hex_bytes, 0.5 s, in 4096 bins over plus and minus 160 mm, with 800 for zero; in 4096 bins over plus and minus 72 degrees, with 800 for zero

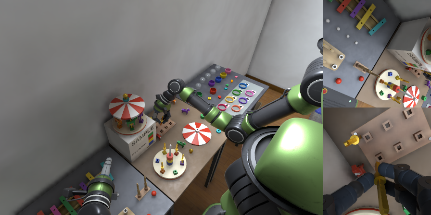R -2 829 751, -4 100 3, 92 2 40, 3, tips 0 -11 145, 12 10 147, -12 9 146. L -175 597 276, -20 81 55, 16 -52 84, 126, tips 0 75 145, 12 -74 147, -12 -74 147. Base. Camera 934, 0 70 72, 100 0 0

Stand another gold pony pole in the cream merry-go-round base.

6559E766F8A9AB9488FFF8008008008008008008008008007FD8007FD800800800000800800800800800800800800800800800800
